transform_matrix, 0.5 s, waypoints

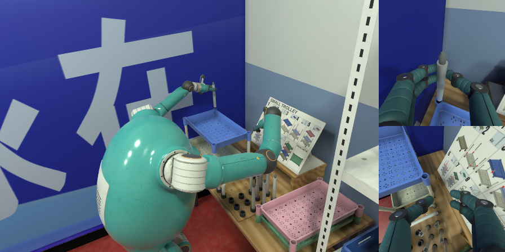R 640 158 923, 29 62 -73, 93 -37 5, 31, tips 0 -25 145, 12 24 147, -12 24 147. L 612 666 1006, 88 31 -37, 33 -94 1, 13, tips 0 15 145, 12 -15 146, -12 -15 146. Base. Camera -152 -852 1660, 31 82 -48, 91 -40 -10
right matrix: 0.239 0.928 0.287 0.640 0.694 -0.369 0.618 0.158 0.679 0.052 -0.732 0.923; gripper: 0.031; thumb: 0.000 -0.025 0.145; index: 0.012 0.024 0.147; middle: -0.012 0.024 0.147
left matrix: 0.346 0.333 0.877 0.612 0.131 -0.943 0.306 0.666 0.929 0.009 -0.370 1.006; gripper: 0.013; thumb: 0.000 0.015 0.145; index: 0.012 -0.015 0.146; middle: -0.012 -0.015 0.146
base: 0.000 0.000 0.000

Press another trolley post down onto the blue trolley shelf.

right matrix: 0.239 0.928 0.287 0.640 0.694 -0.370 0.618 0.158 0.679 0.051 -0.732 0.923; thumb: 0.000 -0.024 0.145; index: 0.012 0.023 0.147; middle: -0.012 0.023 0.147
left matrix: 0.358 0.333 0.872 0.613 0.131 -0.943 0.306 0.669 0.925 0.005 -0.381 0.982; gripper: 0.000; thumb: 0.000 0.005 0.141; index: 0.012 -0.007 0.143; middle: -0.012 -0.008 0.143
